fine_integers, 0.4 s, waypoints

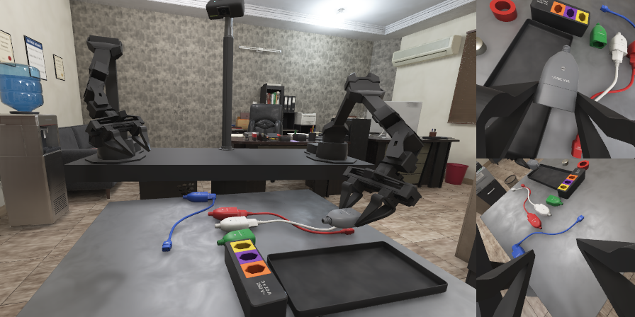R 388 -282 194, 31 63 -71, 86 -50 -7, 56. L 601 207 90, 11 -60 -79, -98 -19 1, 44. Camera 994 -90 296, -97 13 -20, 12 99 3
38813,-28222,19383,-22408,-12427,-8634,5629,60092,20713,9022,20326,-16729,6842,4355

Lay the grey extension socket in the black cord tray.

38843,-28198,19403,-22374,-12529,-8554,5629,65260,24909,6933,20532,-16916,7392,3363
